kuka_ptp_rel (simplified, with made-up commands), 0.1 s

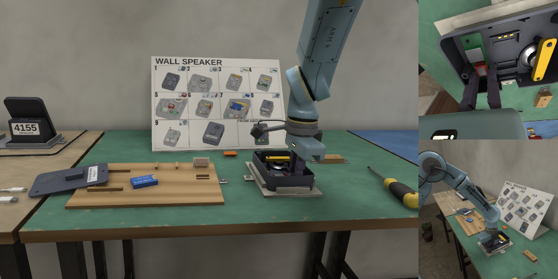R joints 3 37 -15 109 6 42 65, 535 -120 839, 1 1 -100, 97 -25 1, 17. Torso joints 458. Base. Camera 79 264 1091, 89 -34 -31, -35 -94 3

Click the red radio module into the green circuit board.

PTP_REL {A1 0.15, A2 0.46, A3 0.15, A4 -0.04, A5 0.30, A6 -0.46, A7 -0.04}
GRIP(0.0)
